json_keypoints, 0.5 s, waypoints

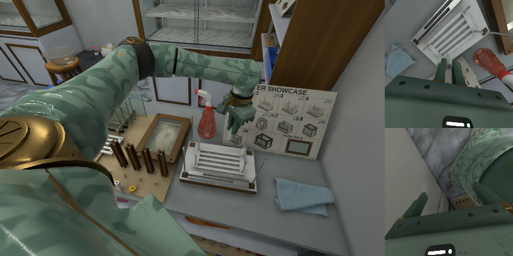R -9 -254 641, 1 0 -100, -32 95 -1, 110. L 504 256 1076, -1 1 -100, 32 95 1, 15. Base. Camera 87 56 1518, 51 49 -71, 69 -72 0
{"right": {"points": [-10.1, -253.5, 761.0, 12.1, -315.3, 641.4, -29.7, -192.3, 640.6]}, "left": {"points": [505.2, 255.3, 1196.2, 509.7, 273.0, 1076.3, 498.5, 239.9, 1076.1]}, "base": [0.0, 0.0, 0.000]}

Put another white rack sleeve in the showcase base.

{"right": {"points": [-10.3, -253.4, 761.0, 12.0, -315.3, 641.4, -29.9, -192.3, 640.6]}, "left": {"points": [506.2, 178.7, 1180.7, 498.6, 193.0, 1060.8, 512.2, 166.0, 1060.6]}, "base": [-0.1, -0.1, -0.001]}
